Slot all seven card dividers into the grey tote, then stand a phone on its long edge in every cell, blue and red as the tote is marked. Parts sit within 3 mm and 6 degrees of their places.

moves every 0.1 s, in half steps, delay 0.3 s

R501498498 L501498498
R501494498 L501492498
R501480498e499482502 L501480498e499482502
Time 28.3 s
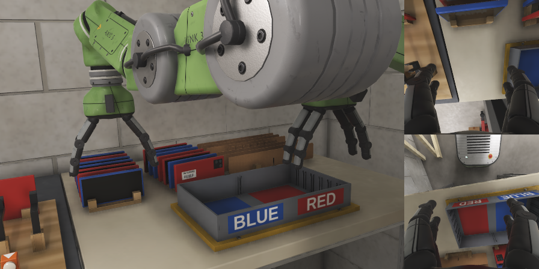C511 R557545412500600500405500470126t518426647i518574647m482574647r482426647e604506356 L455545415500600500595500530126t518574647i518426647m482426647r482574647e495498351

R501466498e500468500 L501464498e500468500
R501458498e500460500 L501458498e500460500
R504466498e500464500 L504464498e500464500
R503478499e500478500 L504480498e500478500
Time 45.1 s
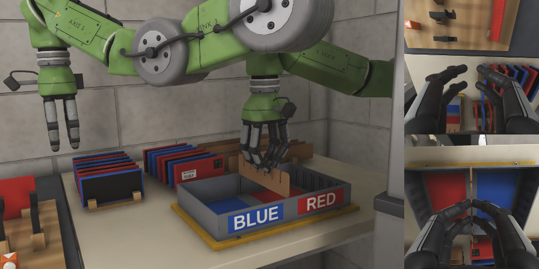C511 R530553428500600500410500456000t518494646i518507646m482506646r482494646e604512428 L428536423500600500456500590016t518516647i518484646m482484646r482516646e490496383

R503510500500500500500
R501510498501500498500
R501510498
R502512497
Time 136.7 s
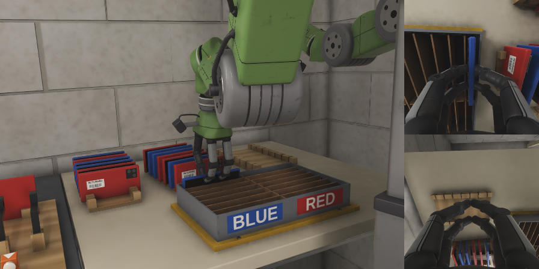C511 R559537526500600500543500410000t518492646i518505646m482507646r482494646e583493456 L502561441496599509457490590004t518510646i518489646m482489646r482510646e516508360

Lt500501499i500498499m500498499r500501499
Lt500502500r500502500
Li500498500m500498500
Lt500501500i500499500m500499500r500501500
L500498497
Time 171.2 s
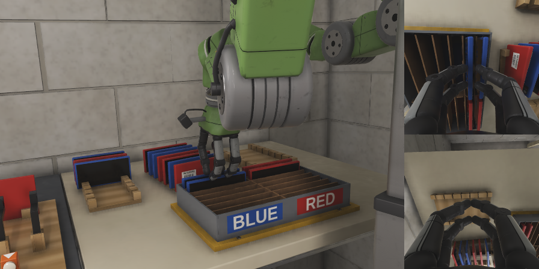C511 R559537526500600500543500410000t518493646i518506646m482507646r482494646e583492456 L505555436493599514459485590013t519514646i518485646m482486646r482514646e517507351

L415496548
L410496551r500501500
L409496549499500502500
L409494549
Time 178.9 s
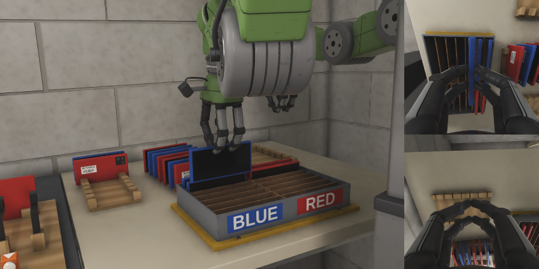C511 R559537526500600500543500410000t518493646i518506646m482507646r482494646e583492456 L508542428496600507458492590004t518510646i518489646m482490645r482510645e517498349

L502546497
L501550496503500502500
L502550494506500502500
L505542494508500503500
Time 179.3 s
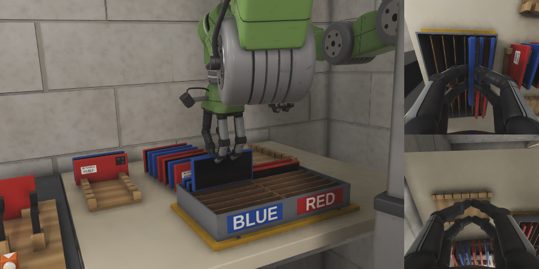C511 R559537526500600500543500410000t518493646i518506646m482507646r482494646e583492456 L508550429497600508457491590004t518510646i518489646m482490645r482510645e517501348

L503534492508500503500
L502522494506500502500
L501514496
L501506498
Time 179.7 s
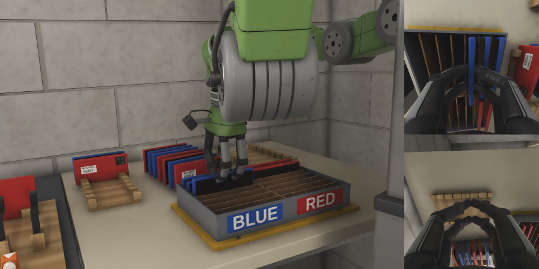C511 R559537526500600500543500410000t518493646i518506646m482507646r482494646e583492456 L509559428495599512458487590004t518510646i518489646m482490645r482510645e516505344

L501502498
Lm500528484
Le499548502
hold
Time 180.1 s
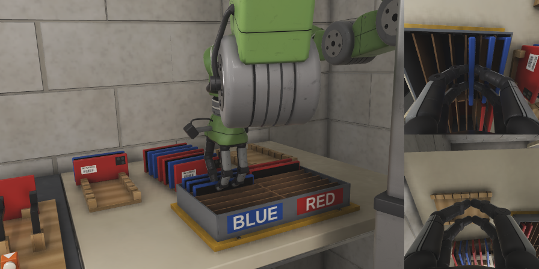C511 R559537526500600500543500410000t518493646i518506646m482507646r482494646e583492456 L509561428494599513458486589004t518510646i518489646m482490645r482510645e516505343

hold
Rm500496498 Lt500484492i500524487m500522489r500478488
Lt500494498i500509497m500508497r500492497
Lt500501500i500499500m500499500r500501500
Lt500501500i500499500m500499500r500501500
Lt500502500i500499500m500499500r500501500
Li500498500m500498500r500502500
Lt500502499
Lr500501499
Lm500500499
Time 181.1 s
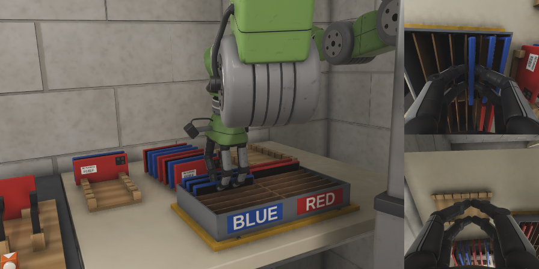C511 R559537526500600500543500410000t518493646i518506646m482507646r482494646e583492456 L509561428495599513458486589009t518512646i518487646m482487646r482512646e516505343

hold
hold
L500496500
L500494500
Rm500497499 L499488502e501508506
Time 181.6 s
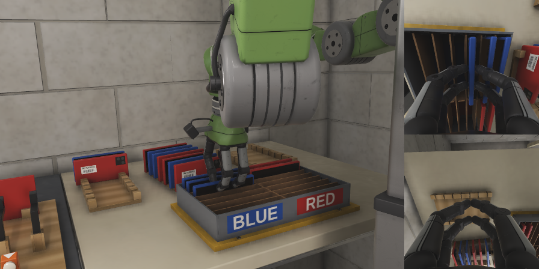C511 R559537526500600500543500410000t518493646i518506646m482507646r482494646e583492456 L509561428495599513458486589013t518514645i518486646m482486645r482514645e516505343

Re500500500 L498482503e499512507
Re500496500 L498472503m500500501r500500501e500510510
L495466504t500501501r500501501
L474476518i500499500m500499501
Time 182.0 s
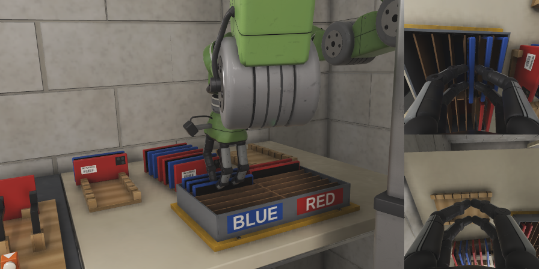C511 R559537526500600500543500410000t518493646i518506646m482507646r482494646e583492456 L508560429495599513458486589013t518514645i518486646m482486645r482514645e516506344

L449488534t500501501m500498501r500501501
L428496551
L418498558t500501500r500501500
L412496558499500502500
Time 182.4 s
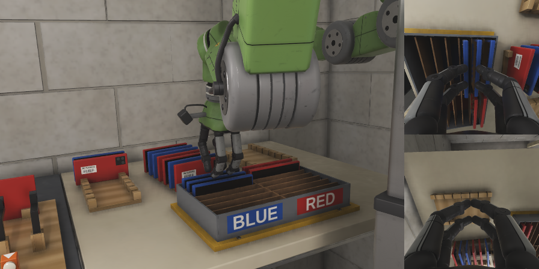C511 R559536526500600500543500410000t518493646i518506646m482507646r482494646e583492456 L503554433495599513458486589014t518515646i518485646m482486646r482515646e518507350

L412496558
L415496558
L413496557
L413496557499500502500
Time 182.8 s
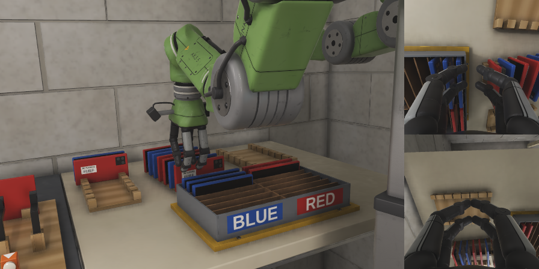C511 R559537526500600500543500410000t518493646i518506646m482507646r482494646e583492456 L487554443495599512458487590015t518516646i518485646m482485647r482515646e517509363

L415496558
Ri500497499 L413496560
L413498559
L413496559502500501500
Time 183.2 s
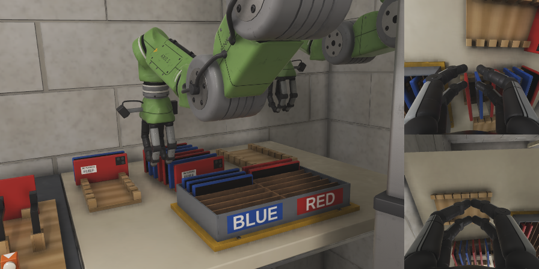C511 R559537526500600500543500410000t518493646i518506646m482507646r482494646e584492455 L466554457496599511458488590015t518516646i518485646m482484647r482515646e506508385

Ri500497498 L413496560
L413498557500502503500
L416500556
L424500552502500501500
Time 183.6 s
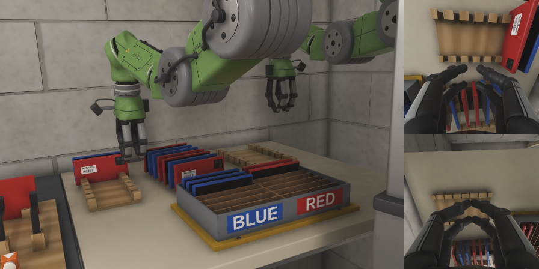C511 R559537526500600500543500410000t518493646i518506646m482507646r482494646e584492455 L448553470496599510458489590016t518516646i518485646m482484647r482515646e493503400

L435502545
L451502533
Rm500496499 L468502521
L487500510
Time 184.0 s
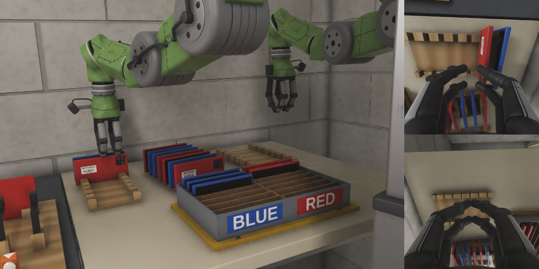C511 R559537526500600500543500410000t518493646i518506646m482507646r482494646e584492455 L431554481497599510458490590016t518516646i518485646m482484647r482515646e480495413

L498500503
Rm500496498
Ri500496499
hold
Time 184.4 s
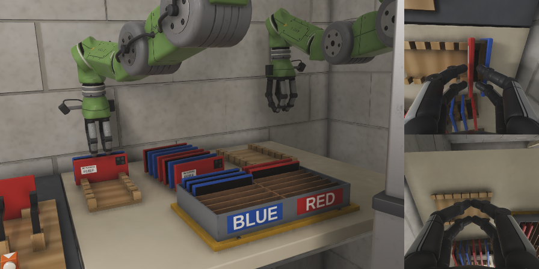C511 R559537526500600500543500410000t518493646i518506646m482507646r482494646e584492455 L427554484496599510458489590016t518516646i518485646m482484647r482515646e477492416

hold
hold
L500508497499500502500
L501516498
L502522497
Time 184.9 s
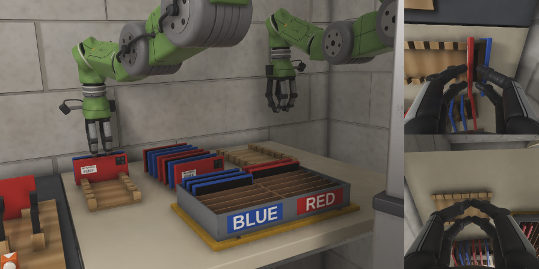C511 R559537526500600500543500410000t518493646i518506646m482507646r482494646e584492455 L427554484496599510458489590016t518516646i518485646m482484647r482515646e477492416

L501520498
L500514497
L500508497
hold
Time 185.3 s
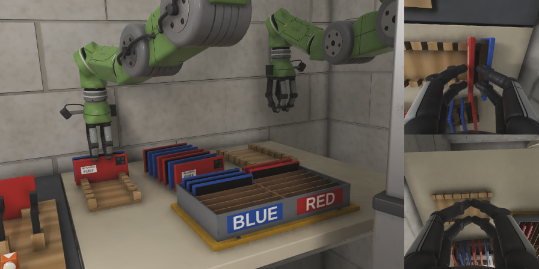C511 R559537526500600500543500410000t518493646i518506646m482507646r482494646e584492455 L427559484495599510459489590016t518516646i518485646m482484647r482515646e477493417

hold
hold
hold
Rm500497498
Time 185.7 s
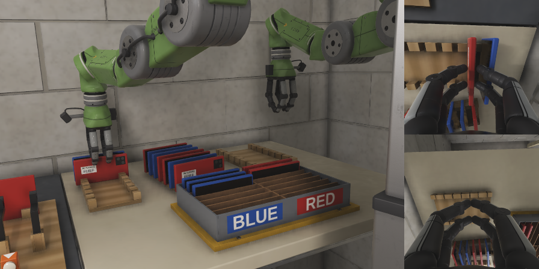C511 R559537526500600500543500410000t518493646i518506646m482507646r482494646e584492455 L427560484495599510458489590016t518516646i518485646m482484647r482515646e477494417

L503498500
Rm500497499
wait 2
Lt500495500i500505500m500505500r500496500
hold
Lt500495500m500505500r500496500
Li500501500r500496500
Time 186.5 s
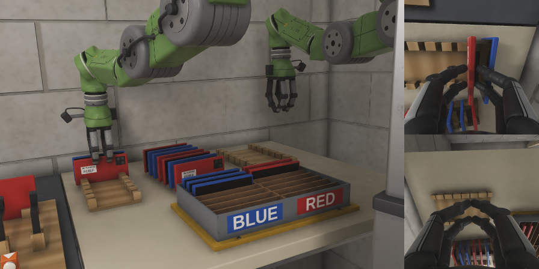C511 R559537526500600500543500410000t518493646i518506646m482507646r482494646e584492455 L427560484495599510458489590016t518516646i518485646m482484647r482515646e477494417

Lt500496498i500507497m500507497r500495498
Lt500488494i500519491m500519491r500483492
Lt500480489i500529483m500530483r500473484
Lt500479488i500531482m500531481r500471482
Lt500479489m500530482r500471483
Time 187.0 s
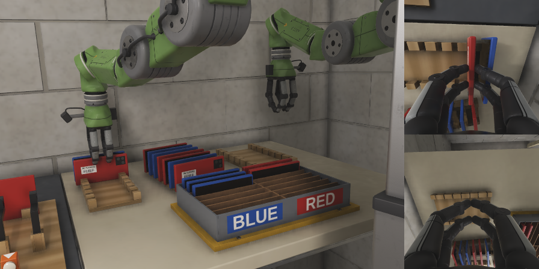C511 R559537526500600500543500410000t518493646i518506646m482507646r482494646e584492455 L427560484495599510458489590007t518511646i518488646m482488647r482511646e477494417

hold
L501488498
Rm500496498 L501472498
L501448498
L501422498
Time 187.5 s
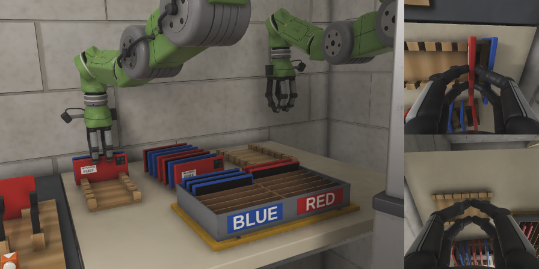C511 R559537526500600500543500410000t518493646i518506646m482507646r482494646e584492455 L427560484495599510459489590004t518510646i518490646m482490646r482510645e477493417

L516414492
L543426483
L572452472
L591476467
